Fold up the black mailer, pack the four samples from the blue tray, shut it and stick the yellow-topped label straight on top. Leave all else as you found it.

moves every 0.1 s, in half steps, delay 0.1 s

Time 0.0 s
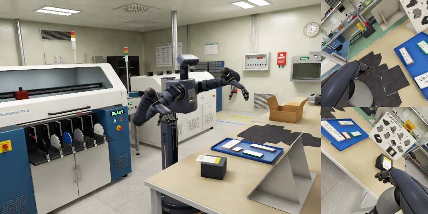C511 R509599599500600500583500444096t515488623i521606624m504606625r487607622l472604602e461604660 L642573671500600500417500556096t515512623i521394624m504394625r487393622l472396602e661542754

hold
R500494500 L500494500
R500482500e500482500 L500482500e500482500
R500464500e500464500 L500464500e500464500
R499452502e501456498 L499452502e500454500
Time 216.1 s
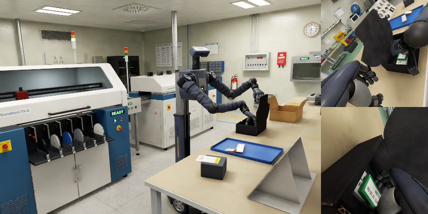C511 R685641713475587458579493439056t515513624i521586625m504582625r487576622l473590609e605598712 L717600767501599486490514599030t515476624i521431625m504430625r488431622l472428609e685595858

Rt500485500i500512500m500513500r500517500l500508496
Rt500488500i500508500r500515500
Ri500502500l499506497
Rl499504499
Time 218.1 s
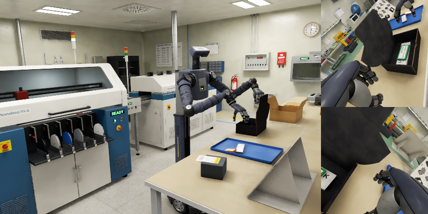C511 R647615672503600496573495432083t515498624i521595626m504595625r487596622l472597606e555595682 L717600767501599486490514599030t515476624i521431625m504430625r488431622l472428609e685595858

R435508388498506495500e416460484
R437510386498508495500
R438510385495508496500
R441510384495508496500
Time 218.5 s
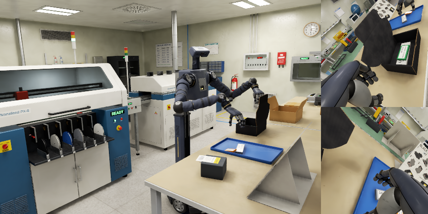C511 R633617647506600494570491429083t515498624i521595626m504595625r487596622l472597606e535587678 L717600767501599486490514599030t515476624i521431625m504430625r488431622l472428609e685595858

R441510384495508496500
R439512383495506496500
R438512385495506496500
R438510385493508495500
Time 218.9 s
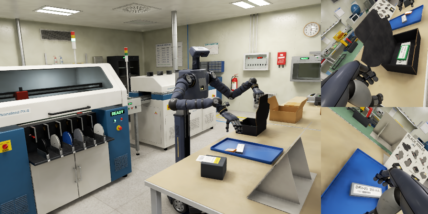C511 R620620621509599490566487426083t515498624i521595626m504595625r487596622l472597606e527581677 L717600767501599486490514599030t515476624i521431625m504430625r488431622l472428609e685595858

R448520397493508495500
R461536423
R476536453498504499500
R491518481
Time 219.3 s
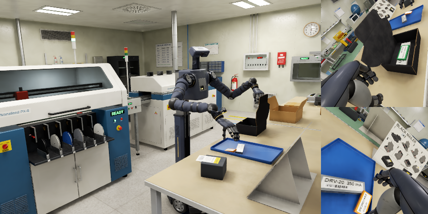C511 R609625601511599487562483423083t515498624i521595626m504595625r487596622l472597606e527580677 L717600767501599486490514599030t515476624i521431625m504430625r488431622l472428609e685595858

hold
hold
hold
hold
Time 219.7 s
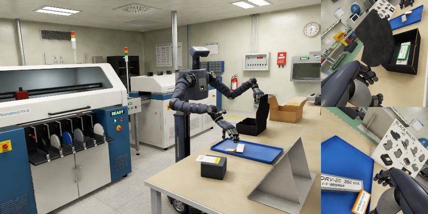C511 R609626600511599487561483423083t515498624i521595626m504595625r487596622l472597606e528581677 L717600767501599486490514599030t515476624i521431625m504430625r488431622l472428609e685595858

R502502501
R504502502
hold
hold
hold
